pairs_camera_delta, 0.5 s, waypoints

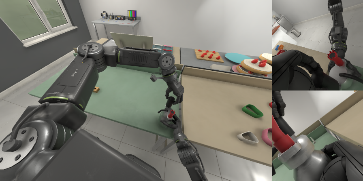R 180 160 547, -67 -40 62, 73 -52 45, 66, tips 14 0 104, 18 78 105, 4 79 106, -10 79 102, -22 76 91. L 181 48 470, 0 67 75, -71 -53 47, 27, tips 13 -19 104, 20 -59 106, 6 -59 105, -8 -35 49, -18 -34 44. Base. Head 27 48. Camera 1396, 0 -67 -75

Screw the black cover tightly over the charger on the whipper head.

R: position x=+0 y=+2 z=+3 rotation rx=-0.5 ry=-0.1 rz=+0.2 grip=-15 thumb thumb_x=-1 thumb_y=+49 thumb_z=-12 index index_x=-1 index_y=-31 index_z=-3 middle middle_x=+0 middle_y=-15 middle_z=-1 ring ring_x=+0 ring_y=-8 ring_z=+0 little little_x=+0 little_y=-2 little_z=+1 | L: position x=+0 y=+0 z=+0 rotation rx=+0.0 ry=-26.0 rz=-29.2 grip=+8 thumb thumb_x=+0 thumb_y=+6 thumb_z=+0 index index_x=+0 index_y=-4 index_z=+0 middle middle_x=-1 middle_y=-4 middle_z=+0 ring ring_x=+0 ring_y=+1 ring_z=+0 little little_x=+0 little_y=+0 little_z=-1 | base forward=+0 left=+0 turn_left=+0.0
